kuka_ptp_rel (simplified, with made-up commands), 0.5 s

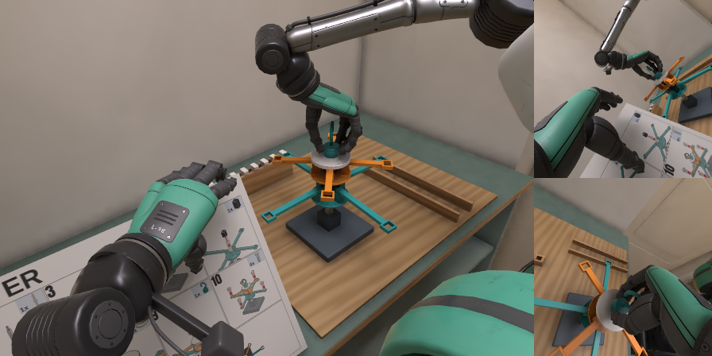R joints 136 -1 -122 68 126 -115 161, 491 -41 232, 0 0 -100, -33 -94 0, 23, tips 16 27 124, 21 63 126, 4 66 125, -12 58 122, -28 60 110. L joints 1 45 42 135 105 -68 -38, 406 250 266, 54 -39 -74, -34 70 -62, 96, tips 15 12 123, 21 -106 124, 4 -106 125, -13 -107 122, -28 -104 102. Torso joints 209. Base. Camera 75 360 565, 70 -43 -57, -57 -82 -9

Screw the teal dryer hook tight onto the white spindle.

R: PTP_REL {A1 4.06, A2 4.96, A3 2.61, A4 14.21, A5 -11.90, A6 9.00, A7 -18.21}
R: GRIP(29.3)
R: SET_thumb({thumb_x -1.2, thumb_y -11.4, thumb_z 2.0})
R: SET_index({index_x 1.0, index_y 7.8, index_z 1.8})
R: SET_middle({middle_x -0.2, middle_y 7.1, middle_z 1.0})
R: SET_ring({ring_x 0.0, ring_y 3.2, ring_z 0.0})
R: SET_little({little_x 0.0, little_y 3.1, little_z 0.0})
L: PTP_REL {A1 -0.26, A2 -0.25, A3 -0.07, A4 0.11, A5 -0.15, A6 0.01, A7 -0.19}
SET_torso({t1 1.5})
